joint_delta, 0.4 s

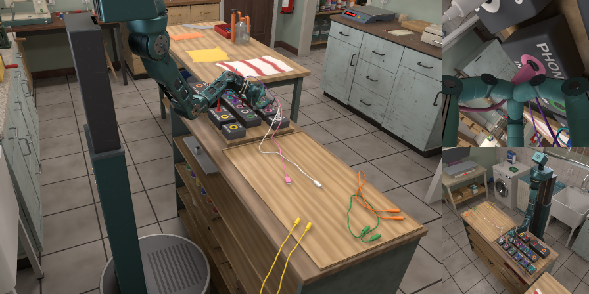R joints -29 23 81 -64 -69 -67, 651 166 970, 75 8 -66, -35 89 -29, 1, tips 0 -10 136, 5 3 134, -9 5 137. Torso joints 734. Base. Camera -170 -1155 1717, 34 77 -54, 92 -39 1

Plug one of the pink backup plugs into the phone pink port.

R501502484501502505510t500518485i480489480m524486476 B500500500
